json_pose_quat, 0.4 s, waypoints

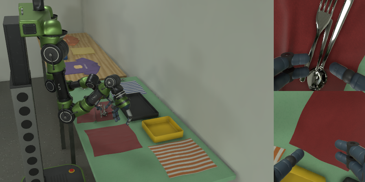R 399 -418 153, 0 0 -100, -57 82 0, 53, tips 0 -35 145, 12 35 146, -12 35 146. L 383 -33 27, 0 1 -100, 100 5 0, 29, tips 0 24 129, 12 -23 130, -12 -22 130. Base. Camera -42 -1776 1014, 32 84 -43, 94 -35 3
{"right": {"position": [0.399, -0.418, 0.153], "rotation": [0.002, 0.301, -0.954, 0.001], "gripper": 0.053, "thumb": [0.000, -0.035, 0.145], "index": [0.012, 0.035, 0.146], "middle": [-0.012, 0.035, 0.146]}, "left": {"position": [0.383, -0.033, 0.027], "rotation": [0.002, -0.689, -0.725, -0.002], "gripper": 0.029, "thumb": [0.000, 0.024, 0.129], "index": [0.012, -0.023, 0.130], "middle": [-0.012, -0.022, 0.130]}, "base": [0.000, 0.000, 0.000]}

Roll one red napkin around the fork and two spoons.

{"right": {"thumb": [0.000, -0.035, 0.146], "index": [0.012, 0.034, 0.146], "middle": [-0.012, 0.034, 0.146]}, "left": {"position": [0.381, -0.034, 0.037], "rotation": [0.001, -0.705, -0.710, 0.002], "gripper": 0.033, "thumb": [0.000, 0.026, 0.129], "index": [0.012, -0.025, 0.130], "middle": [-0.012, -0.024, 0.130]}}
